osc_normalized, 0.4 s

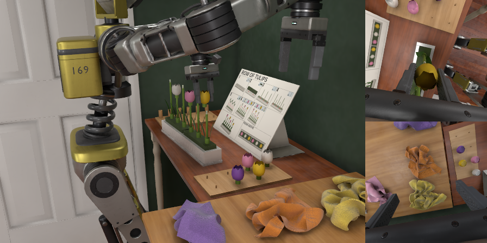R 418 -399 393, -8 0 -100, 0 100 0, 110. L 339 25 234, 2 -18 -98, -99 -11 0, 38. Base. Camera -81 -1122 546, 27 91 -31, 96 -29 -4

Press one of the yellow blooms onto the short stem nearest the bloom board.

[0.000, 0.000, 0.000, 0.000, 0.000, 0.000, -1.00, -0.003, 0.035, -0.010, 0.000, 0.000, 0.000, 0.48, 0.000, 0.000, 0.000]
